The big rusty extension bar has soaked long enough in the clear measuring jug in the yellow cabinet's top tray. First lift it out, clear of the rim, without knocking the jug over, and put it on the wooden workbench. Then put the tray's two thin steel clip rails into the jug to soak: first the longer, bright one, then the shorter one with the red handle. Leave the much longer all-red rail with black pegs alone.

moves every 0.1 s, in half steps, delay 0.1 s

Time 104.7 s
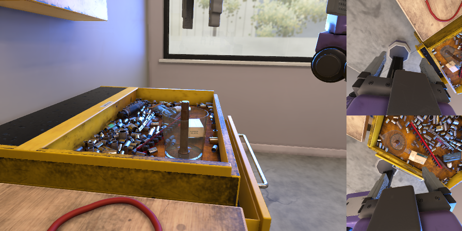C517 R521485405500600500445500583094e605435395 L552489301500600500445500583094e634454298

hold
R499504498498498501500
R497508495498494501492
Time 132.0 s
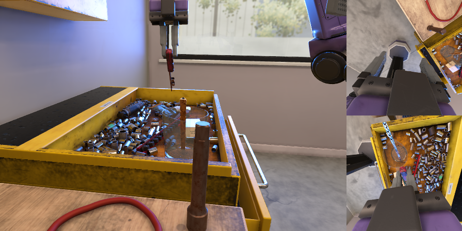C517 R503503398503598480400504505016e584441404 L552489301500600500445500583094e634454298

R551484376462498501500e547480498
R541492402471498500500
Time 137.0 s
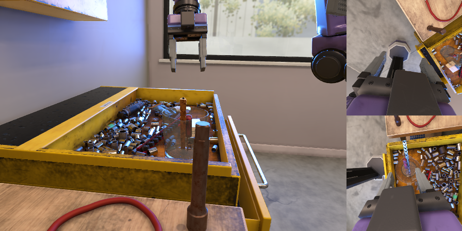C517 R514511388503591458400505503060e592437402 L552489301500600500445500583094e634454298

hold
hold
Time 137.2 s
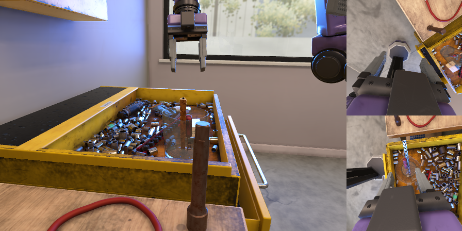C517 R514511388503591458400505503060e592437402 L552489301500600500445500583094e634454298

hold
hold
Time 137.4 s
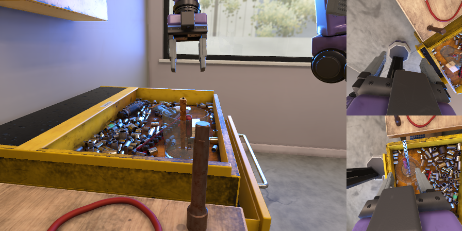C517 R514511388503591458400505503060e592437402 L552489301500600500445500583094e634454298

hold
hold
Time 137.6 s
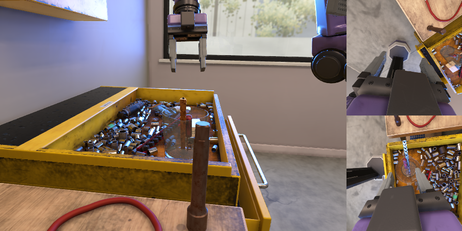C517 R514511388503591458400505503060e592437402 L552489301500600500445500583094e634454298

hold
hold
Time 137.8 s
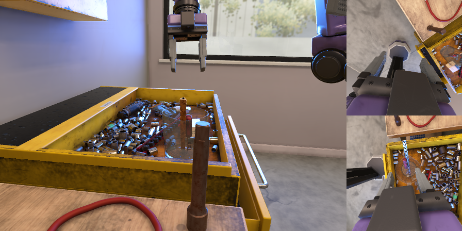C517 R514511388503591458400505503060e592437402 L552489301500600500445500583094e634454298

done
